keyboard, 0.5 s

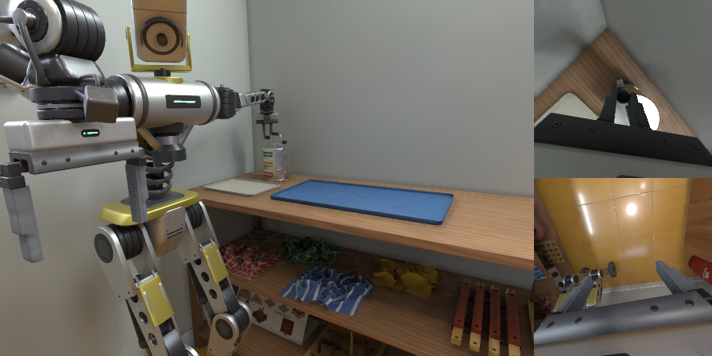R -201 120 335, 0 100 0, -52 0 -85, 110. L 0 118 1639, 0 97 24, 100 0 -1, 21. Base. Camera 332, -1 20 98, 100 4 0

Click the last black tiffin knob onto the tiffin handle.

L> f14 x21
